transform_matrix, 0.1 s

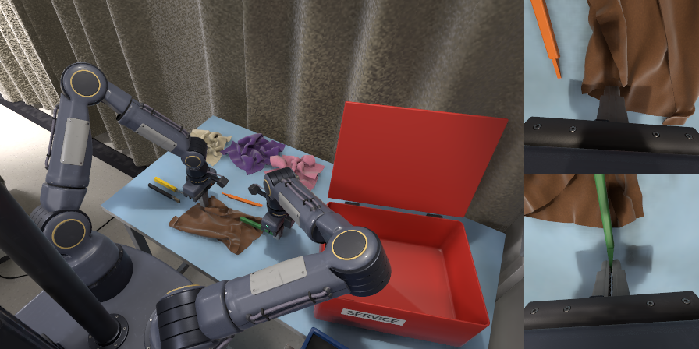R 431 -186 36, 0 0 -100, 100 1 0, 3. L 417 87 15, 0 0 -100, -100 -1 0, 0. Base. Camera -66 -451 868, 59 38 -72, 54 -84 0
right matrix: -0.013 1.000 0.003 0.431 1.000 0.013 -0.002 -0.186 -0.002 0.003 -1.000 0.036; gripper: 0.003
left matrix: 0.008 -1.000 0.000 0.417 -1.000 -0.008 -0.003 0.087 0.003 0.000 -1.000 0.015; gripper: 0.000
base: 0.000 0.000 0.000

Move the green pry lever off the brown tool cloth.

right matrix: -0.013 1.000 0.003 0.431 1.000 0.013 -0.001 -0.186 -0.001 0.003 -1.000 0.036; gripper: 0.001
left matrix: 0.009 -1.000 -0.003 0.417 -1.000 -0.009 0.003 0.097 -0.003 0.003 -1.000 0.012; gripper: 0.003
